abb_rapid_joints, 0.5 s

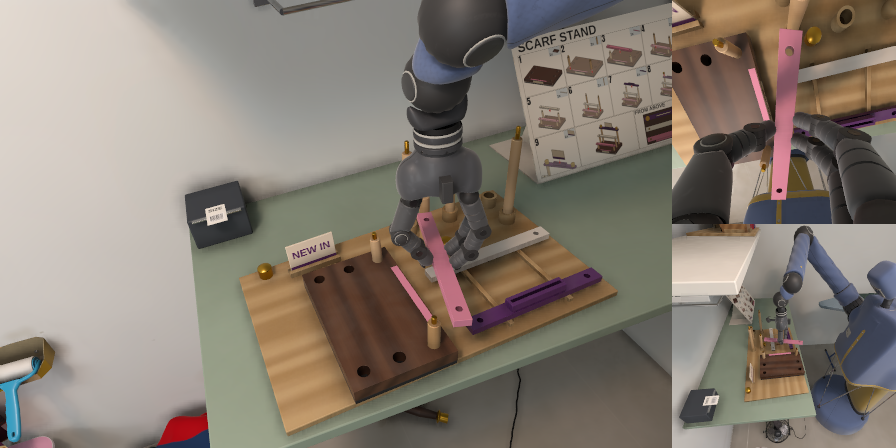R joints 136 19 -111 119 -65 37 -73, 575 13 132, -3 -2 -100, -12 -99 2, 19, tips 0 -21 176, 15 20 178, -15 20 178. Torso joints 422. Base. Camera 90 203 607, 78 -7 -62, -19 -97 -12
MoveAbsJ [135.8,19.3,-111.3,119.5,-64.9,36.8,-73.5], vmax, fine, tool0;
g_MoveTo 18.7;
Set_thumb [0.0,-21.3,176.2];
Set_index [15.2,20.0,177.8];
Set_middle [-15.2,19.8,178.0];
Set_torso [422.0];
Set_base [0.0,0.0,0.0];

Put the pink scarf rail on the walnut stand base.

MoveAbsJ [136.5,15.6,-111.8,115.8,-63.4,36.7,-88.6], vmax, fine, tool0;
g_MoveTo 4.2;
Set_thumb [0.0,-6.6,170.7];
Set_index [15.2,9.1,174.7];
Set_middle [-15.2,8.9,174.3];
Set_torso [420.9];
Set_base [-0.1,0.0,0.0];
